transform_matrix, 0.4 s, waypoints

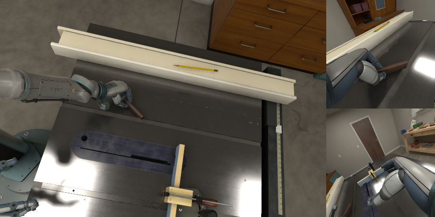R 405 91 1150, 33 83 -44, 94 -35 5, 93, tips 15 -10 122, 21 103 119, 4 105 123, -13 105 119, -28 101 98. L 416 479 900, 44 0 -90, -9 -100 -4, 0, tips 15 -40 122, 17 -59 122, 6 -36 84, -8 -30 75, -17 -31 67. Camera 619 201 1762, -8 37 -93, 82 56 15
right matrix: 0.116 0.937 0.329 0.405 0.431 -0.345 0.834 0.091 0.895 0.045 -0.444 1.150; gripper: 0.093; thumb: 0.015 -0.010 0.122; index: 0.021 0.103 0.119; middle: 0.004 0.105 0.123; ring: -0.013 0.105 0.119; little: -0.028 0.101 0.098
left matrix: 0.894 -0.088 0.439 0.416 -0.099 -0.995 0.002 0.479 0.437 -0.045 -0.899 0.900; gripper: 0.000; thumb: 0.015 -0.040 0.122; index: 0.017 -0.059 0.122; middle: 0.006 -0.036 0.084; ring: -0.008 -0.030 0.075; little: -0.017 -0.031 0.067

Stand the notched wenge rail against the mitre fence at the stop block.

right matrix: 0.115 0.937 0.329 0.404 0.431 -0.345 0.834 0.091 0.895 0.045 -0.444 1.150
left matrix: 0.880 -0.186 0.437 0.456 -0.187 -0.982 -0.041 0.460 0.437 -0.045 -0.898 0.942; thumb: 0.017 -0.056 0.115; index: 0.018 -0.045 0.118; middle: 0.006 -0.034 0.080; ring: -0.008 -0.029 0.069; little: -0.016 -0.030 0.060
